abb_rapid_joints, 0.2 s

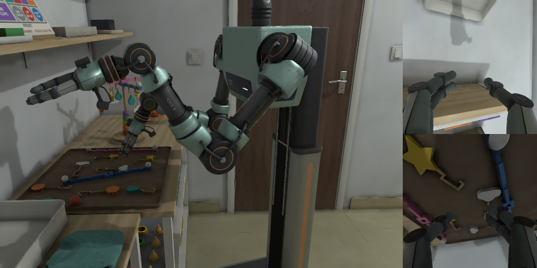R joints 2 8 115 2 -91 -67, 512 -290 895, 44 -9 -89, 35 93 7, 59, tips 0 -39 146, 12 37 147, -12 38 146. L joints 36 1 114 -1 -78 -90, 694 252 1252, 95 4 -30, -3 100 3, 50, tips 0 34 146, 12 -33 147, -12 -33 147. Torso joints 756. Base. Camera 526 992 1390, -24 -91 -33, -96 26 -2
T_ROB_R: MoveAbsJ [2.3,8.0,114.7,1.9,-90.8,-66.6], vmax, fine, tool0;
T_ROB_R: g_MoveTo 59.1;
T_ROB_R: Set_thumb [0.0,-38.8,145.8];
T_ROB_R: Set_index [11.5,37.4,146.8];
T_ROB_R: Set_middle [-11.5,37.5,146.4];
T_ROB_L: MoveAbsJ [36.4,1.3,113.6,-1.2,-77.6,-89.8], vmax, fine, tool0;
T_ROB_L: g_MoveTo 50.0;
T_ROB_L: Set_thumb [0.0,34.4,145.8];
T_ROB_L: Set_index [11.5,-32.8,146.7];
T_ROB_L: Set_middle [-11.5,-32.7,146.9];
Set_torso [756.1];
Set_base [0.0,0.0,0.0];

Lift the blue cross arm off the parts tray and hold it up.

T_ROB_R: MoveAbsJ [9.0,7.7,107.9,5.2,-93.2,-69.4], vmax, fine, tool0;
T_ROB_R: g_MoveTo 35.7;
T_ROB_R: Set_thumb [0.0,-26.4,145.9];
T_ROB_R: Set_index [11.5,24.9,146.8];
T_ROB_R: Set_middle [-11.5,25.1,146.4];
T_ROB_L: MoveAbsJ [36.5,1.3,113.4,-1.2,-77.5,-89.7], vmax, fine, tool0;
T_ROB_L: g_MoveTo 49.9;
T_ROB_L: Set_thumb [0.0,34.6,145.8];
T_ROB_L: Set_index [11.5,-33.7,146.8];
T_ROB_L: Set_middle [-11.5,-32.8,147.0];
Set_base [-0.1,-0.1,0.0];
